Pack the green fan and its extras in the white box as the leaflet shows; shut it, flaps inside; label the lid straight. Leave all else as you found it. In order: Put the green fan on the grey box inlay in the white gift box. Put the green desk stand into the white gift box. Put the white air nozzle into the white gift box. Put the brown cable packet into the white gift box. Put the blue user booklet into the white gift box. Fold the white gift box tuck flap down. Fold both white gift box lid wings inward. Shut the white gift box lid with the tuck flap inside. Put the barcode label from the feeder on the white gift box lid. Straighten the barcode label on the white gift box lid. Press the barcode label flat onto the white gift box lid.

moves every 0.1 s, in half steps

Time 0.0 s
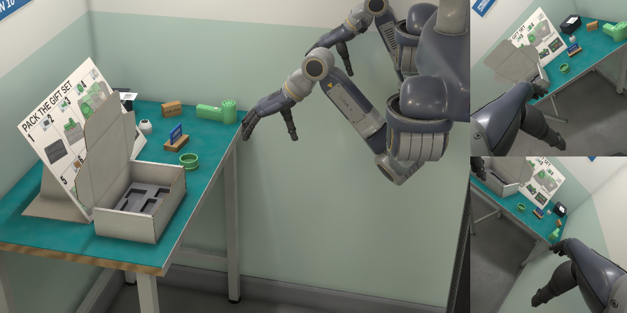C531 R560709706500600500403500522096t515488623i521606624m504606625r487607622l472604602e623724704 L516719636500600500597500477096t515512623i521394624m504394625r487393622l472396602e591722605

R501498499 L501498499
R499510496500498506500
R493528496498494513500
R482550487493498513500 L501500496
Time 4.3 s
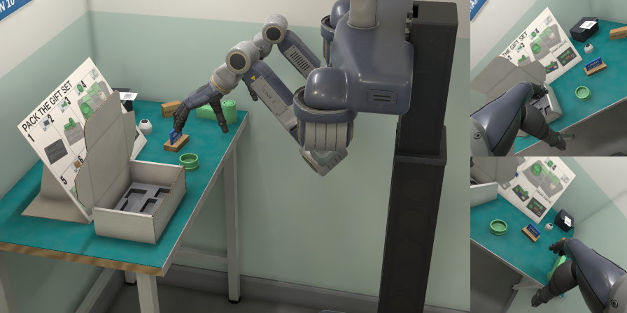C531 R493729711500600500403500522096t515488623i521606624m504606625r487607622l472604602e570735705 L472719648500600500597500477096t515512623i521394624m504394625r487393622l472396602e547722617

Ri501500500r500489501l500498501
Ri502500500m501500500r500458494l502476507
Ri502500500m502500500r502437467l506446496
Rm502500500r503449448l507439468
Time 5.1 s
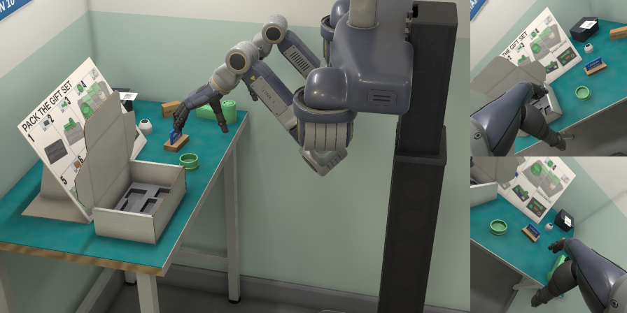C531 R493729711500600500403500522096t515488623i523606624m506606625r490539570l478538563e570735705 L472719648500600500597500477096t515512623i521394624m504394625r487393622l472396602e547722617

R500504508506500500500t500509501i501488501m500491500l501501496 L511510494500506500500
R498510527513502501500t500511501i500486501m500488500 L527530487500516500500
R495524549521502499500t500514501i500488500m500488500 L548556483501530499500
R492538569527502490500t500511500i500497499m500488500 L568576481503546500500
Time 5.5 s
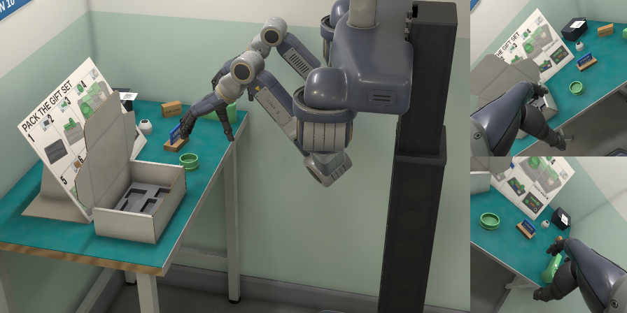C531 R492732718500600509403498523079t515499624i524591626m506595625r490540566l479539559e571736703 L478726646501600500594499465096t515512623i521394624m504394625r487393622l472396602e550729610

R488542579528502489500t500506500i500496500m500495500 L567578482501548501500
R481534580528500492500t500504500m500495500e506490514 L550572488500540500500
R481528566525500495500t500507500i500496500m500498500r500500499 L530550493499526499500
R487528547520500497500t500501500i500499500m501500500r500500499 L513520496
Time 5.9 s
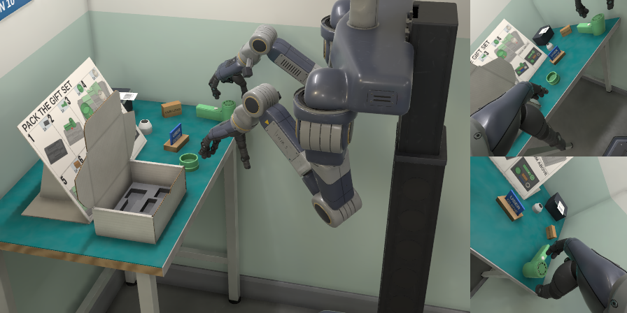C531 R489741735508596528403501524065t515507624i524587625m506587625r490540566l479539559e572735705 L489742643500600500579500439096t515512623i521394624m504394625r487393622l472396602e553741589

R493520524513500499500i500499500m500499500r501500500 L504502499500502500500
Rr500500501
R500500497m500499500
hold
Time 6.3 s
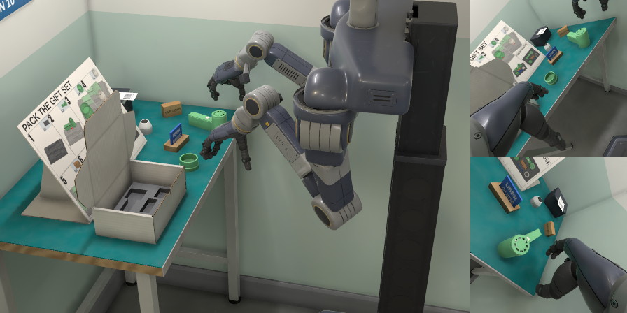C531 R487743739508594533403500524065t515507624i524587625m506587625r490540566l479539559e572735704 L489742644500600500579500438096t515512623i521394624m504394625r487393622l472396602e553742589

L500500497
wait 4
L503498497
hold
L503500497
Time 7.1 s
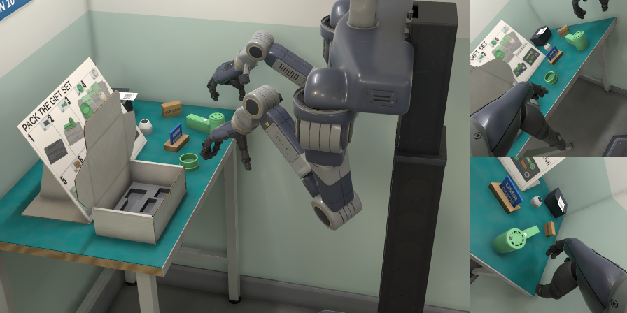C531 R487744739508594533403500524065t515507624i524587625m506587625r490540567l479539559e572736704 L489742643500600500579500438096t515512623i521394624m504394625r487393622l472396602e553742589

hold
hold
R493492476499506504500 L497498480501512499500
R483488449496512507500 L497498460501524499500
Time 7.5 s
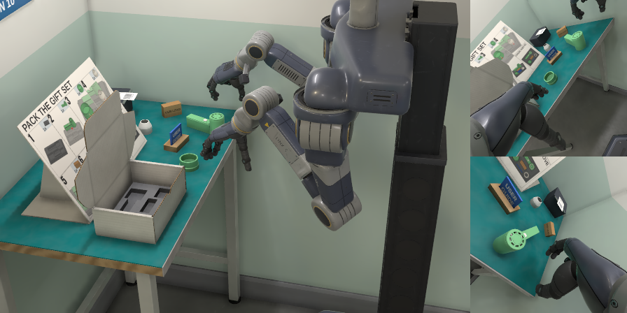C531 R487743737508594532403499526065t515507624i524587625m506587625r490540567l479539559e572736703 L489742642500600500576500435096t515512623i521394624m504394625r487393622l472396602e552742588

R468490422500518503500 L502500442500538500500
R460494411503524497500 L506500432500546500500
R467500426503520497500e446492511 L491498439501544501500
R481506452501514496500 L472498455500536500500
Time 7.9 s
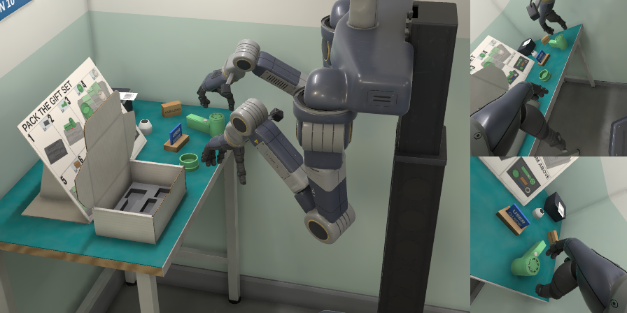C531 R479742720512594532408499539065t515507624i524587625m506587625r490540567l479539559e561736703 L488742629500600500553500415096t515512623i521394624m504394625r487393622l472396602e547745580

R494508477 L479498476500520500500
L493500493
R503500497
hold
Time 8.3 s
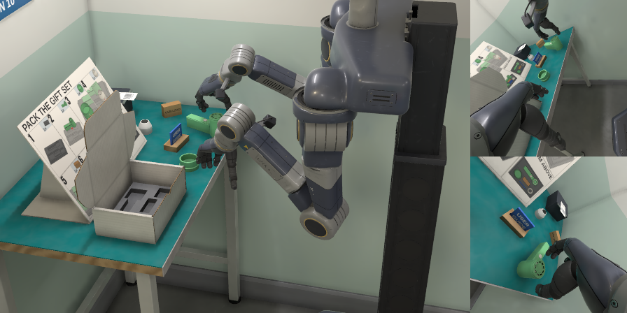C531 R479743718515594531409500542065t515507624i524587625m506587625r490540567l479539559e559736703 L485742626500600500545500411096t515512623i521394624m504394625r487393622l472396602e545744583

hold
hold
R499520499t500504500i500496500m500496500
R499538499t500512500i500488500m500488500
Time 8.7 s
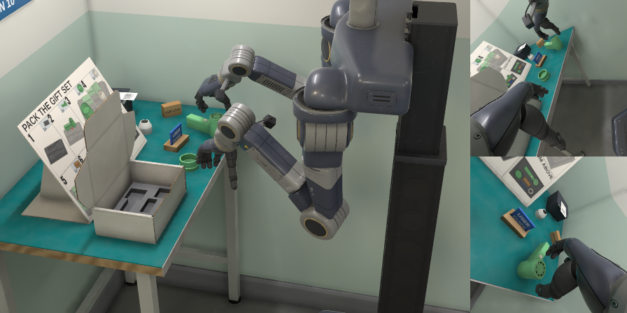C531 R478745718515594531409500542063t515507624i524586625m506586625r490540567l479539559e560737702 L485742626500600500545500411096t515512623i521394624m504394625r487393622l472396602e545744583

R501536499t500512500i500488500m500488500
R501524499t500511500i500488500m500488500
R501514499t500504500i500495500m500495500
Rt500499500i500499500m500500499
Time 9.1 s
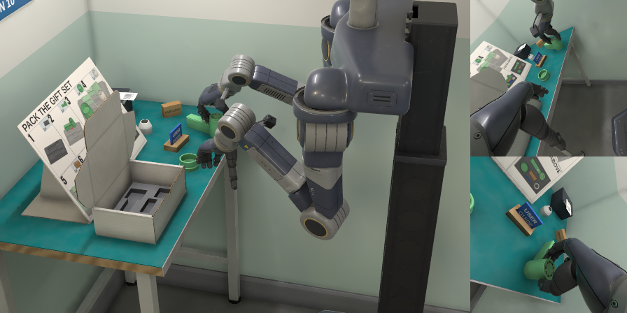C531 R478751718515594531409500542041t515518625i524573626m506573626r490540567l479539559e563739698 L485742626500600500545500411096t515512623i521394624m504394625r487393622l472396602e545744583

Rt501508499i499497499m500497499r500500498l500500499
Rt502516497i499493498m500493498r500500497l500500497
Rt502521496i499490498m500491498
Rt502520495r500500497l501500497
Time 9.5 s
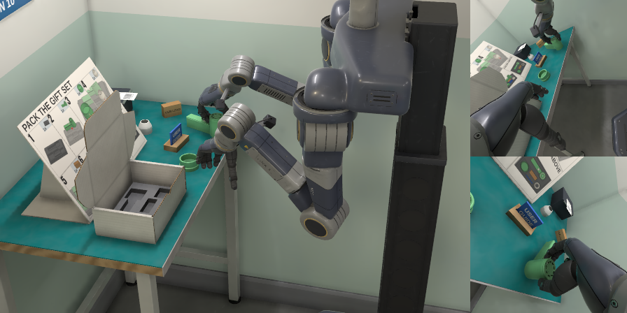C531 R478751718515594531409500542039t515519624i524573625m507572625r490540564l479539557e563739698 L485742626500600500545500411096t515512623i521394624m504394625r487393622l472396602e545744583

Rt502522495i499488498m499489497r500500497
Rl501501498
R500496497r500500497l500501498
R501474496501494501500m500490497l500500498
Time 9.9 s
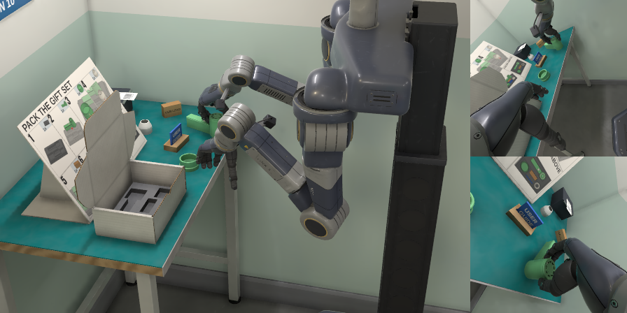C531 R478751718515594531409500542038t515519624i524573625m506572625r490540561l479540554e563739698 L485742626500600500545500411096t515512623i521394624m504394625r487393622l472396602e545744583

R501444490503486503500r500501497l500500498
R495420469501468504500e484472544
R488408445501452507500e480466551 L503498497
R481420421503444509500r500501498l500501499e476472538
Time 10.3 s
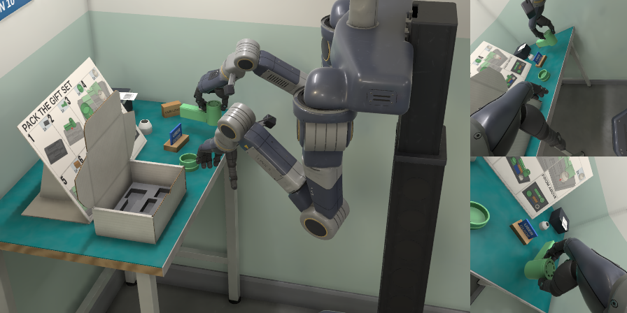C531 R476736712504594534402496520038t515519624i524573625m506572625r490541558l479540552e560734706 L485742626500600500545500411096t515512623i521394624m504394625r487393622l472396602e545744583

R474442399503442509500e469480522
R467462389501444507500e463484514
R464474387499446507500t501522495r499501499l500501499e457484511
R461480387497446506500e453482510
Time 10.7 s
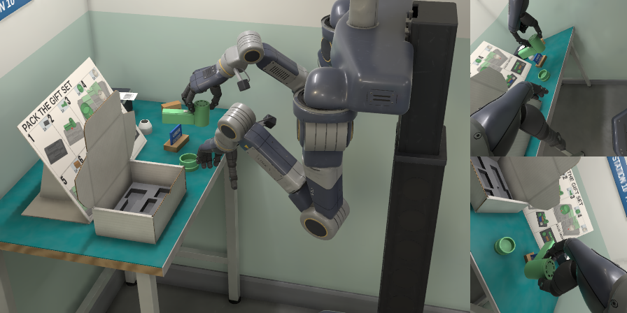C531 R468727688484593533403491477038t515519624i524573625m506572625r490542557l478541551e551730710 L485742626500600500545500411096t515512623i521394624m504394625r487393622l472396602e545744583

R458486389497444503500e446478508
R450492392497442500500e436472507
R441494395497440497500
R433496401500438494500
